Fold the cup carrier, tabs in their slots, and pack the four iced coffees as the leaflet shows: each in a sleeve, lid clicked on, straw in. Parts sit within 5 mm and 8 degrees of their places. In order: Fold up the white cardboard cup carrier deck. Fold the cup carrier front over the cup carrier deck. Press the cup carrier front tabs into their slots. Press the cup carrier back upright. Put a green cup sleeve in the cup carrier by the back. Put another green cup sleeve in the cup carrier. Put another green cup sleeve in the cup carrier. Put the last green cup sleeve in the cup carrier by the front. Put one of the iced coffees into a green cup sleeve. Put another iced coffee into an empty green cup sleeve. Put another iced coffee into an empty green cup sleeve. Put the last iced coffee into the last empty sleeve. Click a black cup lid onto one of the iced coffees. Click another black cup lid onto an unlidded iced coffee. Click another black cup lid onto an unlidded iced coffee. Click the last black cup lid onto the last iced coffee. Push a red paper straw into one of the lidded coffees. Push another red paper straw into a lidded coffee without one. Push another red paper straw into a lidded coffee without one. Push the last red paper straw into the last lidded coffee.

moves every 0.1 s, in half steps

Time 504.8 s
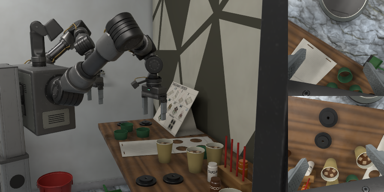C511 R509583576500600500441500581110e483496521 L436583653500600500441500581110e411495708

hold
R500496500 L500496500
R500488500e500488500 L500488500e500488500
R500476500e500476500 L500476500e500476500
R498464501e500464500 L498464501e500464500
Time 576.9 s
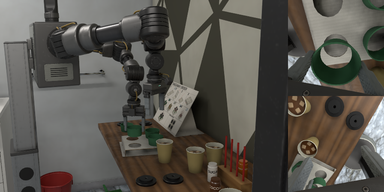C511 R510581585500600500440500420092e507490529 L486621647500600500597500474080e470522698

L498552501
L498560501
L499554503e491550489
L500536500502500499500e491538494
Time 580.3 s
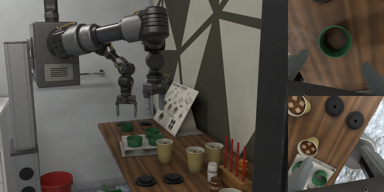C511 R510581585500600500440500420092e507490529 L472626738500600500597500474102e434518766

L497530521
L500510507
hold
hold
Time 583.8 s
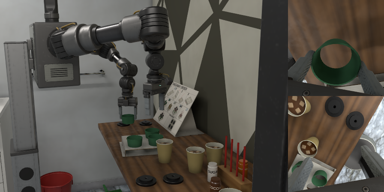C511 R510581585500600500440500420092e507490529 L475624718500600500597500474079e441521759

L517482395
L518486394
L516490391
L517492392
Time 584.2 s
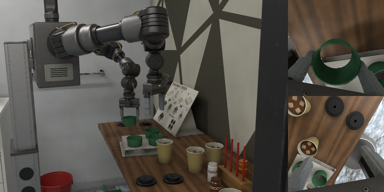C511 R510581585500600500440500420092e507490529 L479622696500600500597500474079e453522745

L519494391
L517498395
L512500414
L508500438e524502445
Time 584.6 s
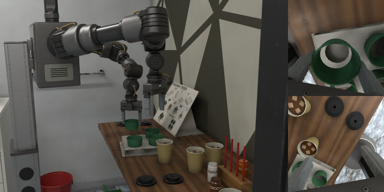C511 R510581585500600500440500420092e507490529 L482621677500600500597500474079e461525729

L505498466
hold
L500500500
hold
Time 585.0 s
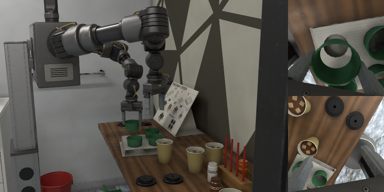C511 R510581585500600500440500420092e507490529 L482621674500600500597500474079e463524725

hold
L498522501
L498542501
L498558501
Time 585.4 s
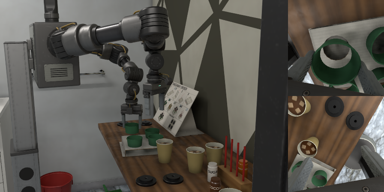C511 R510581585500600500440500420092e507490529 L482626674500600500597500474079e463527724

L501556502
L498544501
L498526501
L499512498
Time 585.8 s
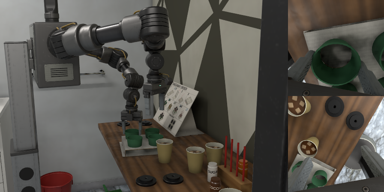C511 R510581585500600500440500420092e507490529 L482634675500600500597500474079e462534723

hold
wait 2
L501502502500500500514
hold
hold
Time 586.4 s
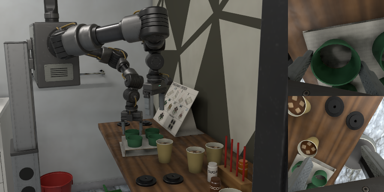C511 R510581585500600500440500420092e507490529 L482635675500600500597500474092e461534723

hold
R506500513500500500507 L500486500
R512502535500502500500 L500466500
R522508562500504500500 L498450504
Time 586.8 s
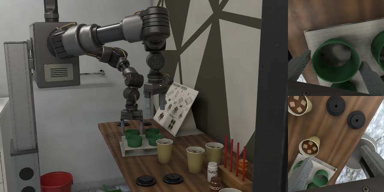C511 R511581587500600500439500421096e509490532 L482632674500600500597500474093e462532723

R531516582500506500500 L492448514
R534530592500506500500 L488440529e498450534
R536546591500508500500 L480426543
R530566578500508500500 L473416555
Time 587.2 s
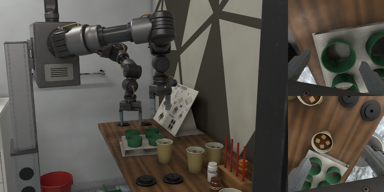C511 R518587605499600500436499423099e515493549 L480619680501600500597500474093e461523730

R523582563500510500500e518552578 L467416563
R515592547502508499500 L464422567e470416566
R513600532501508497500 L463426573e463414568
R508592516501506497500 L461434577e450432571
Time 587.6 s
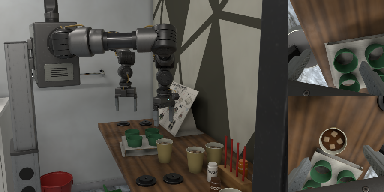C511 R521602615499600500432499427099e518506563 L474605691501600500597499474093e455507744

R504574507502504499500 L458436580499500503500e440444573
R501548502 L454442585
R499520498 L454448588
L453456591
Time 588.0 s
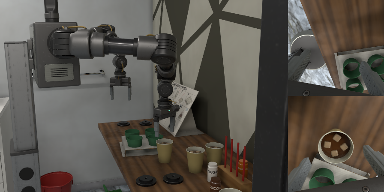C511 R522616616499600500430499428099e518513565 L465591710500600500597500474093e441497760

L455460590
R500500500 L453464591e409468557
L455466590e406456550
L458472583e411466542
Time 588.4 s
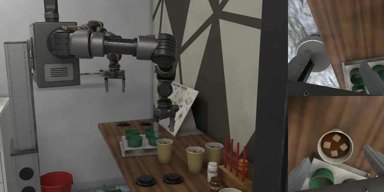C511 R522616616499600500430500428099e518513565 L455584729500600500597500474093e422490773

L466480566e428484531
L477488543e456494516
L491496520
hold
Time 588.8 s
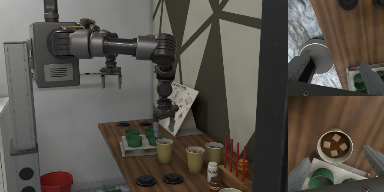C511 R522616616500600500430500428099e518513565 L450581739500600500597500474093e411488778

hold
hold
R498518501499502498500
R499536503
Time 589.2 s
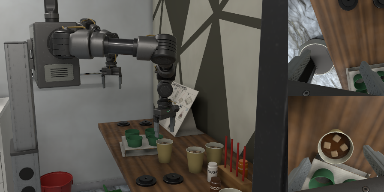C511 R522617616500600500430500429099e518514565 L451581738500600500597500474093e411488777

R501546502
R501544502
R500540500
R500534500
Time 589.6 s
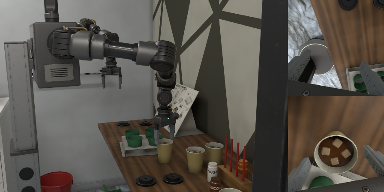C511 R523626616500600500430500429099e517521567 L451581739500600500597500474093e411488777

R500520500
hold
hold
R499500498500500500470
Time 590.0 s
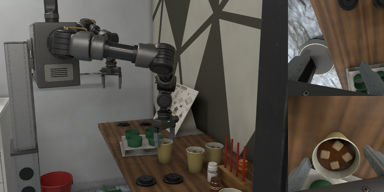C511 R522628617500600500430500429099e517522568 L451581739500600500597500474093e411488777

hold
hold
hold
hold
hold
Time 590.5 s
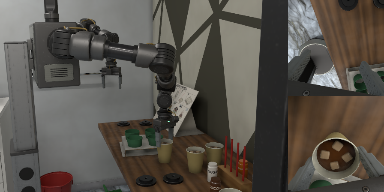C511 R522628616500600500429500429079e517522568 L451581739500600500597500474093e411488777

R498472501
R494442506e506456499
R486412523
R472404541
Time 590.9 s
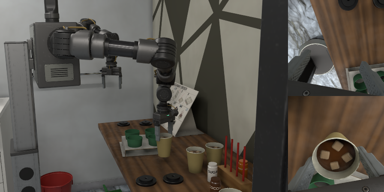C511 R521619618500600500429500429079e518515568 L451581738500600500597500474093e411488777

R457412563
R446426579
R438446589
R435458593e491474591
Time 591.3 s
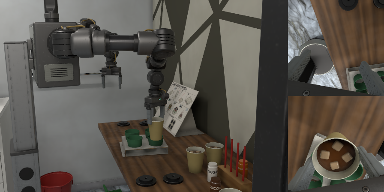C511 R511604632500600499429500429079e518507579 L451581739500600500597500474093e411488777

R435468595e483480598
R433474596e478488601 Le500502500
R432482595e472498598 Le500504500
R430484599e461484607
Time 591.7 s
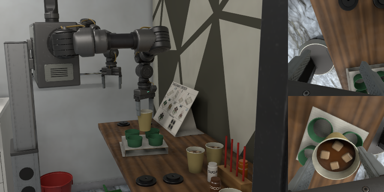C511 R498599652500600499429500429079e513505599 L451581739500600500597500474093e411488778

R430490596e456476606
R434492594e450488600
R444496580e457500579
R458496557e467506554
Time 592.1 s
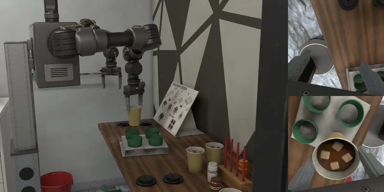C511 R485597671500600499429499429079e504503619 L451581739500600500597500474093e411488778

R477498531e480498532
Re491496513
R502498499 L501498497
hold
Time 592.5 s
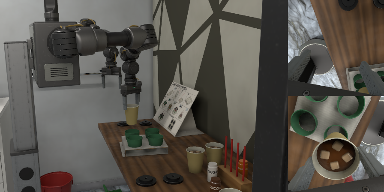C511 R482598674500600500429500429079e501502623 L451581738500600500597500474093e411488778

hold
R500522500
R500550500
R499574498
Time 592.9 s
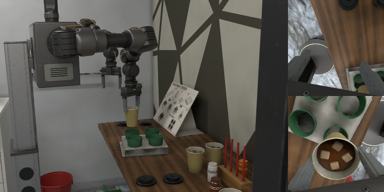C511 R482602675500600499429500429079e501506624 L450581739500600500597500474093e411488778

R502582499
R502578499
R500570500
R499556498
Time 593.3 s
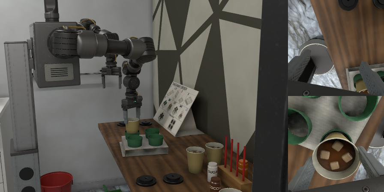C511 R482618675500600499429500429079e499518625 L451581739500600500597500474093e411488778

R497550499
R500538500
R500528500
R500512500
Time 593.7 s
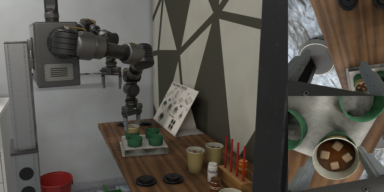C511 R482627675500600500430500429079e498524626 L451581739500600500597500474093e411488778

R499504498
hold
hold
hold
R500500500501500502514
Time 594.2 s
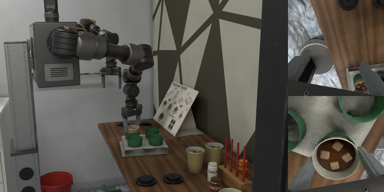C511 R482628675500600500430500429079e497525626 L451581739500600500597500474093e411488778

R500500500501500502513
hold
hold
R500496500
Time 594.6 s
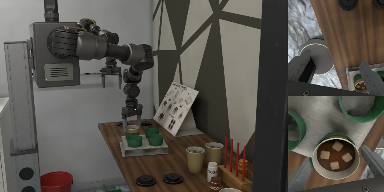C511 R482628675499600500429500429092e498525626 L451581738500600500597500474093e411488778

R500476500
R502456496e511462498
R513448483500498500500
R526454467500496500508
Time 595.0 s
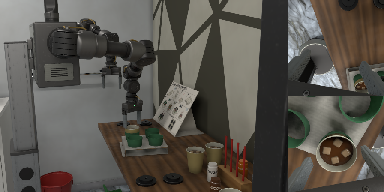C511 R483621674500600500430500429092e500519624 L451581739500600500597500474093e411488778

R548466444500494500500
R562480426500492500500
R572490415500490500500
R572498412500490500500
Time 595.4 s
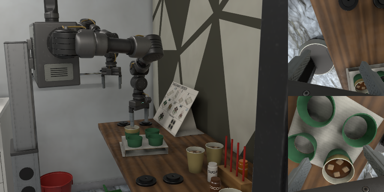C511 R492616662500600500433500426100e509514610 L451581739500600500597500474093e411488778

R572500412500488500500e536482414
R571500413500488500500e531482417
R572500415500488500500e525484420
R572500415500486500500e521486421
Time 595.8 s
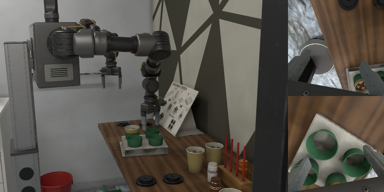C511 R507616645500600501439500421100e515511593 L451581738500600500597500474093e411488778

R573500414500486500500e517486421
R571502413500486500500e513498419
R572500415500488500500e508504415
R571500413500488500500
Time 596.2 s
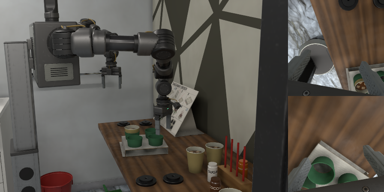C511 R524616625500600501448500414100e518509576 L451581738500600500597500474093e411488778

R571500413500488500500
R572500415500488500500
R573500414500488500500
R572500415499488498500e496510446
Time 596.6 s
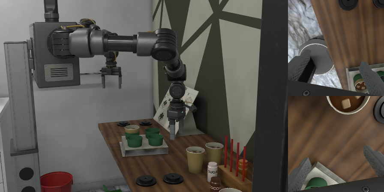C511 R536616610499600501455500411100e518509563 L451581738500600500597500474093e411488778

R572500415499490498500e496512453
R568502417500492500500e495508463
R559500432e496506474
R542500450500496500500e494512480
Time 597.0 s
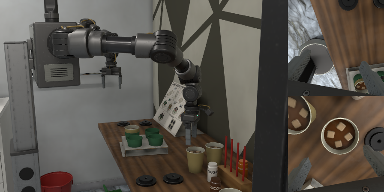C511 R550616593499600501461500408100e517510555 L451581738500600500597500474093e411488778

R521498473499498498500
R506500491
hold
hold
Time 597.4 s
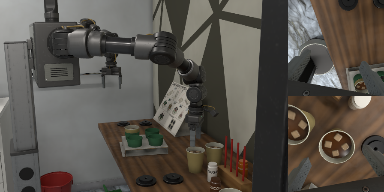C511 R554616588500600501462500407100e517512553 L451581738500600500597500474093e411488778

R500518500
R501536497
R500546496
R501542497
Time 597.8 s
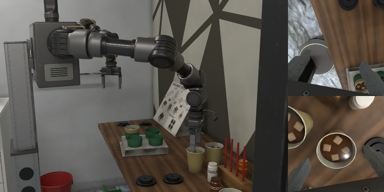C511 R555621588500600500462500407100e517516555 L451581738500600500597500474093e411488778

R500538500
R500532500
R498520501
hold
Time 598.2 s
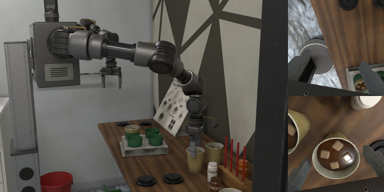C511 R555628587500600500462500407100e516520557 L451581738500600500597500474093e411488778

hold
R499500498500500500470
hold
hold
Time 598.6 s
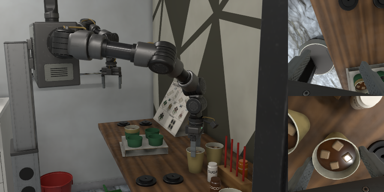C511 R555628587500600500462500407084e516521557 L451581738500600500597500474093e411488778

hold
hold
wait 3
R498474501
R494446506
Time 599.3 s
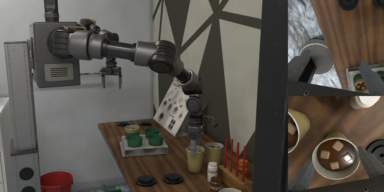C511 R554626588500600500462500407079e516520556 L451581738500600500597500474093e411488778

R481418519
R461410532
R442416551
R430432561498500501500e503450505
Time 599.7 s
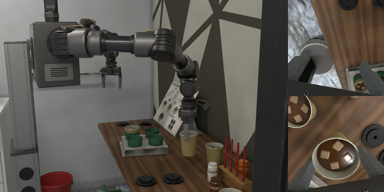C511 R546609595500600500462500407079e516509552 L451581738500600500597500474093e411488778

R422448568
R420460572
R415468575
R415474575
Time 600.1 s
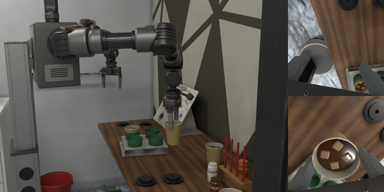C511 R530602609500600499462500407079e517503557 L451581739500600500597500474093e411488778

R412478574
R413482576
R413486576e503494572
R415490575500500500500e499496581
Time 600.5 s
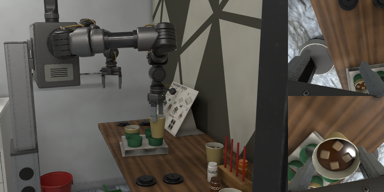C511 R512599624500600500462500407079e518502569 L451581738500600500597500474093e411488778

R413492576e497498585
R412494574e491502591
R412494574
R415496572
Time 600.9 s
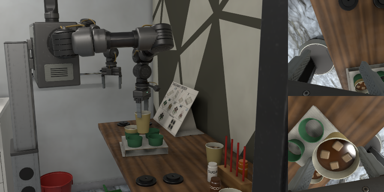C511 R495598640500600500462500407079e517502587 L451581738500600500597500474093e411488778

R430498561
R448498545
R472498523
hold
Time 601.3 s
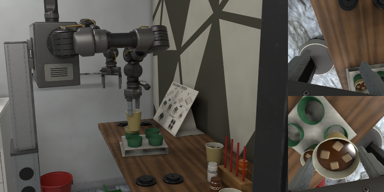C511 R486598648500600499462500407079e513504600 L451581739500600500597500474093e411488778

hold
hold
hold
R500522500
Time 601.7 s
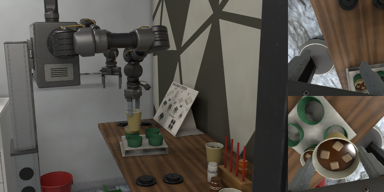C511 R486598647500600500462500407079e513504600 L451581738500600500597500474093e411488778

R500550500
R500574500
R502582499
R502578499e493558504
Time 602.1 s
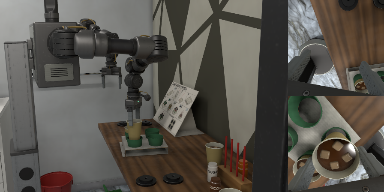C511 R486611648500600499462499407079e513514601 L451581739500600500597500474093e411488778

R500568500e493546504
R500556500e493536504
R497550499
R499538498
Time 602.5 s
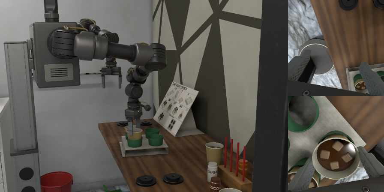C511 R486624648500600500462500407079e511523602 L451581739500600500597500474093e411488778

R499528498
R500514500
hold
hold
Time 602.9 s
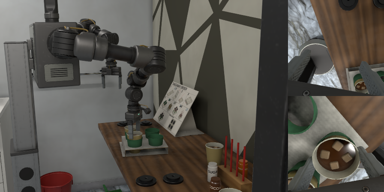C511 R486628647500600500462500407079e510526602 L451581738500600500597500474093e411488778

hold
R500500500500500500514
R500500500502500499513
hold
R499500498500500500500
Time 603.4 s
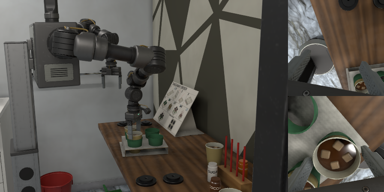C511 R486628648501600500462500407092e510526602 L451581738500600500597500474093e411488778

R499496498
R500476500
R502454496
R509446478
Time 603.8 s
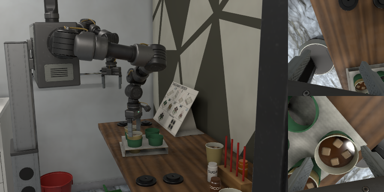C511 R486623647500600500462500407092e511523601 L451581739500600500597500474093e411488778

R519454455500502500508
R532468428500504500500
R543482407500506500500
R547492395501508502500e521480387
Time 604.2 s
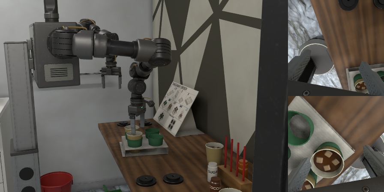C511 R492616635501600500460500408100e516517587 L451581739500600500597500474093e411488778

R548496392501508502500
R549498394500508500500
R546500393498508501500
R547500395498510501500
